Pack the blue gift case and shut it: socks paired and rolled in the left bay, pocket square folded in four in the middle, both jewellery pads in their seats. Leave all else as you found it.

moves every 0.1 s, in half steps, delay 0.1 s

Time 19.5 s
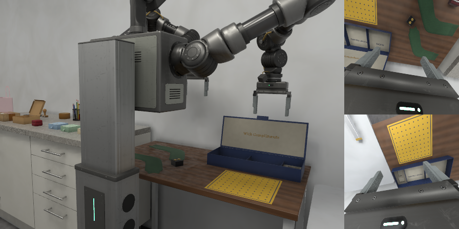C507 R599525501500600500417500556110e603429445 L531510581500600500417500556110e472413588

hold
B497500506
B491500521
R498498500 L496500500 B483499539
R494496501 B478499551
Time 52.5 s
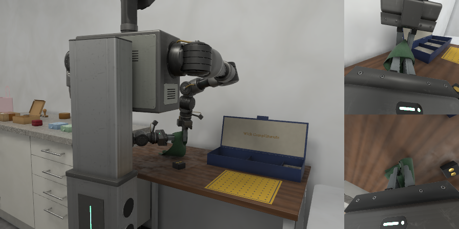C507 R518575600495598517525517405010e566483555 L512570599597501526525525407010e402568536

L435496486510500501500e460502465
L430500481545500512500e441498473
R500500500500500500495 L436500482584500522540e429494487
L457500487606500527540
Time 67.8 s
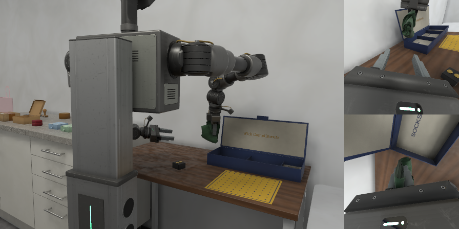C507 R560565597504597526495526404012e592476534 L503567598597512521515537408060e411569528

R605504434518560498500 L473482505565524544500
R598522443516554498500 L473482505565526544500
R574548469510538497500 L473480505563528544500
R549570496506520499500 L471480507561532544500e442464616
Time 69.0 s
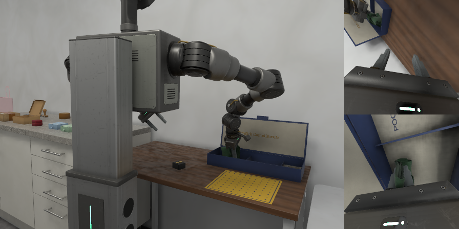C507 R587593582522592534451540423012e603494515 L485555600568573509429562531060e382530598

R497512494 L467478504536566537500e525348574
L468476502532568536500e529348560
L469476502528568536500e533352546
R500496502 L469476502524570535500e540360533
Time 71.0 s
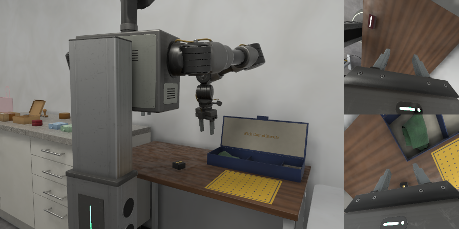C507 R544558575509598519571507430060e589464537 L465540604500600498541501591060e409447615

R399480516478394495500 L552522539500542500500
R399480516480394500500e430476548 L570532553500556500500
R399480516482394500500e422476547 L581536560502564500500
R406480515484398500500e420474543 L582534558502564500500
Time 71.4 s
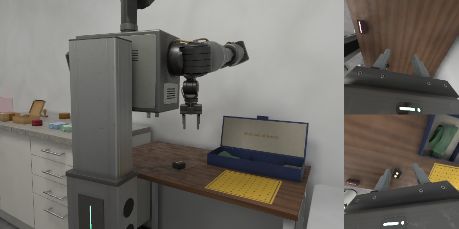C507 R524554578503600508600498496060e574460549 L476545612499600498567502574060e418450615

R424484509486418500500 L563526546502552498500
R447486506490444501500 L543516531502536498500
R471492503496470500500 L522508517502520498500
hold
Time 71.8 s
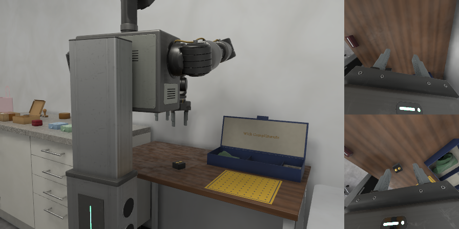C507 R510551580501600500589499545060e560456556 L487550621498600499587502549060e432454612

R500500500
hold
hold
B500500498
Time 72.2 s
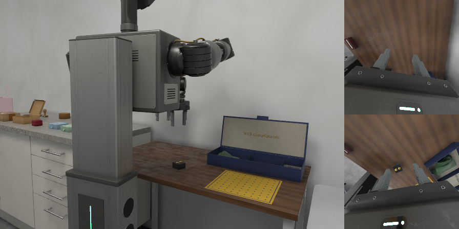C507 R510551580501600501588499548060e559455556 L488550621499600500588501547060e433454611

B500500492
B500500482
R502500498 L502500498 B500500472
R504500497 B500500462
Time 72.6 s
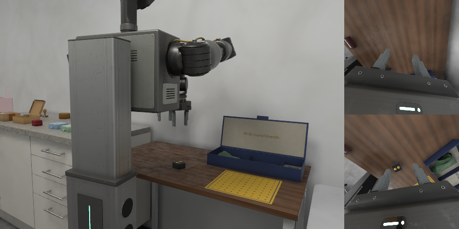C507 R512551578501600501590499544060e561455554 L492550620499600500590501544060e436454612

L504500497 B500500454
B500500447
B500500440
B500500433
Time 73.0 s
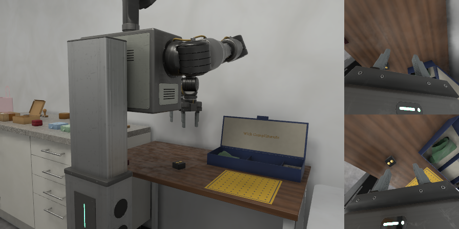C507 R524551570501600501594499533060e569455539 L509550614499600500594501533060e454454613

R502500498 L502500498 B500500428
B500500423
B501500421
B501500418
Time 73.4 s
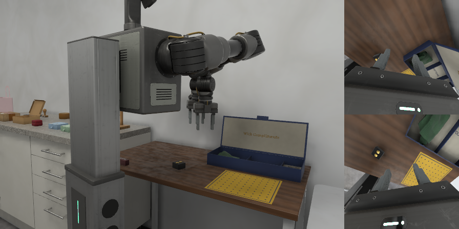C507 R543551551501600500600499510060e579455513 L539550597499600500600501510060e481454610

B500500416
B500500416
B500500420
B501500420
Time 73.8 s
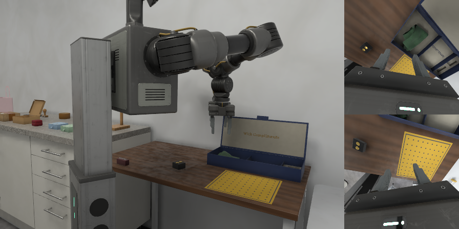C507 R558551527501600500599499485060e583455482 L565550573499600500599501485060e512454600

B501500424
B500500430
B500500434
B500500441
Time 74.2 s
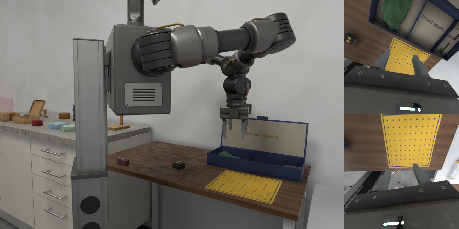C507 R565551506501600500594499466060e580455453 L581551549499600501594501466060e537454583

L498498502 B500500449
B500500457
R500500504 B501500466
B501500474
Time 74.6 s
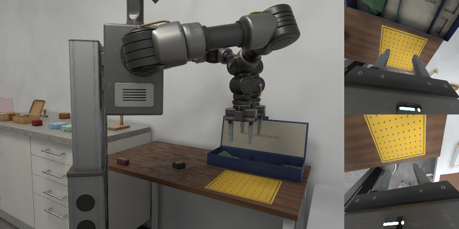C507 R567551486501600500587499450060e574455434 L590550527499600501587501451060e552454569

R500500504500500502500 L500500502 B500500484
L500500504
hold
hold
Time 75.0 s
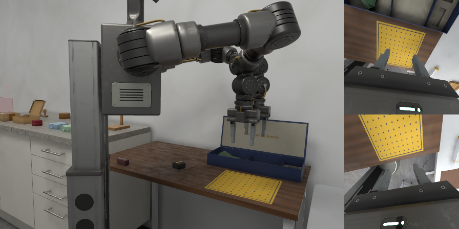C507 R567551482500600500585500447060e571456428 L592550522499600501585501447060e557454564

hold
hold
hold
hold
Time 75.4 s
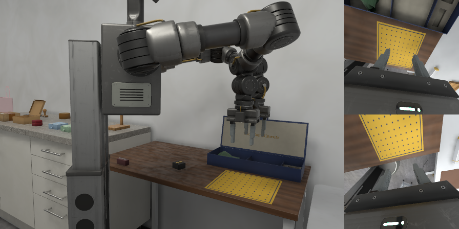C507 R567551483500600500585500447060e571456428 L592550522499600501585501447060e556454564

hold
hold
R502516504500500500488 L500518504500500500488
R503538508 L501538508
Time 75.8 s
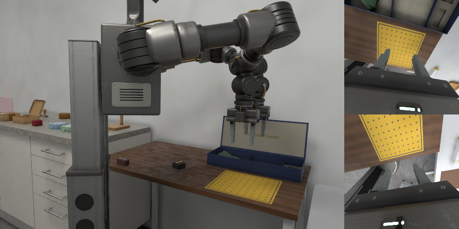C507 R567551483500600500585500447060e571456428 L592550522499600501585501447060e556454565

R504568517 L500568514
R505588523 L504590519
R505602525 L503604523498500498500
R505600523 L501600522
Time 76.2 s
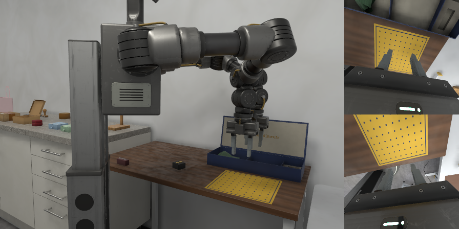C507 R568565486500600500585500447048e572465432 L592565525499600501585501447048e558463565

R502582518 L500582518
R501554512502498500500 L499556510
R501526506 L500526504
L500508500
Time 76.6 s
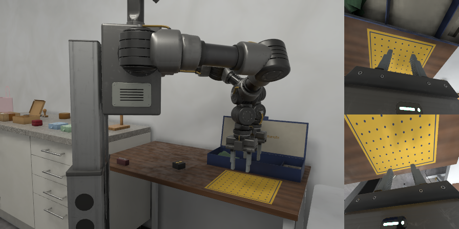C507 R569580490499600500585501448048e571478438 L592580529500600500585500447048e558475566

R500500500500500498500
hold
hold
R500512500 L500512500500498500500e503506494
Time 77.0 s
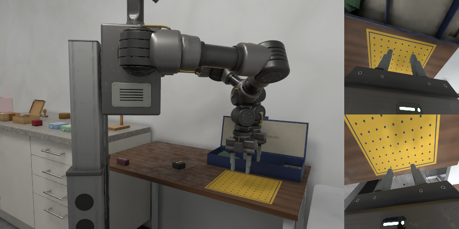C507 R569580490500600500585500448048e571479438 L592580529500600500585500447048e558476566

R500530500 L500530500e501516490
R500554500 L500554500
R502568500 L502568500
R502564500 L500564500
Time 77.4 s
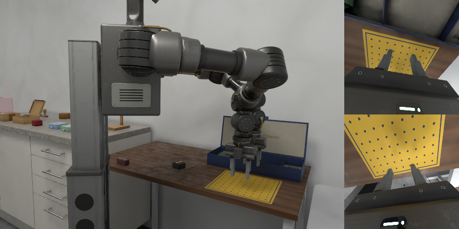C507 R569588490500600500585500448048e571483439 L592588529500600500585500448048e558479564

R500550500 L500550498
R500536500 L500536500
R498530500 L500532500e492534499
R500524500 L498526500e494532501
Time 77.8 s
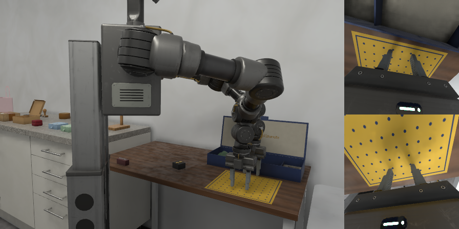C507 R569598490500600500585500448048e569491440 L593598529500600500585500448048e558488562

R500518500 L500518500
R500510500 L500508502
hold
L500504500
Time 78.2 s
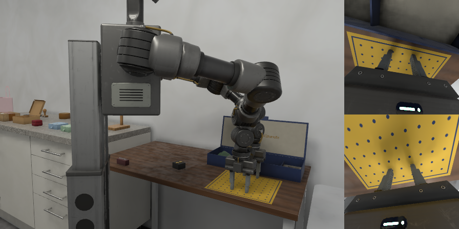C507 R569600490500600500585500448048e569494441 L592600528500600500585500448048e557492561

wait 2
R498504496 L498504498
R497504494 L497504496
R494504487 L493504489
R490504483 L490504483
